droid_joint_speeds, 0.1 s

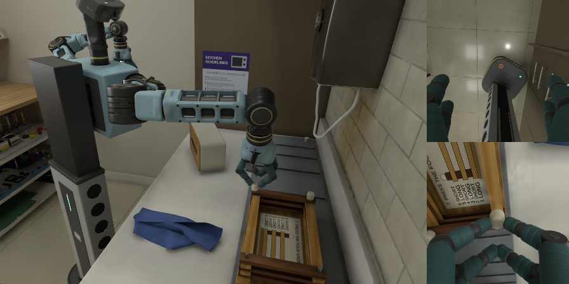R joints 74 147 -79 89 -63 88 15, 65 -660 149, 24 8 -97, -31 95 0, 11, tips 18 -14 129, 19 14 130, -19 4 127, -19 -5 127. L joints 128 75 -95 130 -62 107 -3, 321 261 222, 0 0 -100, 48 -88 0, 112, tips 19 66 131, 19 -66 131, -19 -66 131, -19 66 131. Torso joints 694. Base. Camera -501 -953 563, 71 55 -45, 62 -78 2

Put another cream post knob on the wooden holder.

[-0.01, -0.02, 0.01, 0.01, 0.00, -0.01, 0.02, 1.00, 0.000, 0.000, 0.000, 0.000, 0.000, 0.000, 0.000, 0.000, 0.000, 0.000, 0.000, 0.000, -0.02, -0.02, -0.01, -0.03, -0.02, -0.01, -0.01, 0.00, 0.000, 0.000, 0.000, 0.000, 0.000, 0.000, 0.000, 0.000, 0.000, 0.000, 0.000, 0.000, 0.000, -0.247, -0.126, 0.02]
